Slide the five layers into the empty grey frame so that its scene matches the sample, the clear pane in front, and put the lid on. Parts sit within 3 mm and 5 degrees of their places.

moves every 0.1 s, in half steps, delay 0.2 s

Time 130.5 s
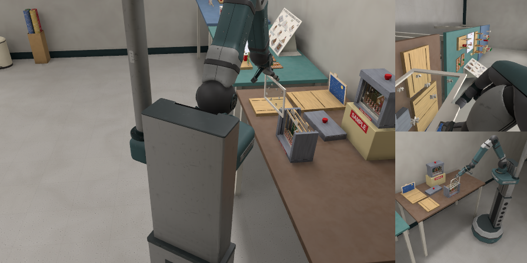C532 R581654592571568519474500597015t516526624i515567625m506545563e530544513

R501500503 B482501488
R499502506
hold
hold
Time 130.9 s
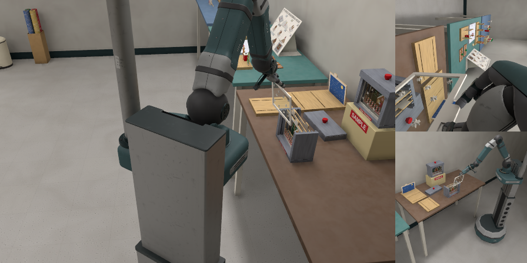C532 R582654583571568517477500597015t515526624i515567625m506545563e527544503

hold
hold
R509498504499502502500 B500500500
R522500510498504504500
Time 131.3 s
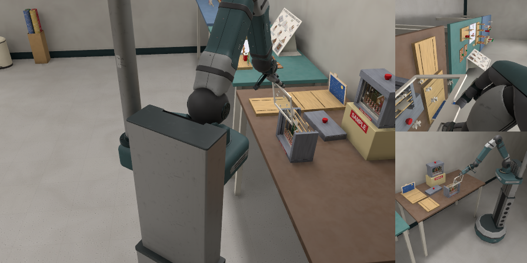C532 R582654584571568517477500597015t515526624i515567625m506545563e527544504

R539500516498506504500
R550498520497508505500
R559498521497510507500
R556502522497510507500
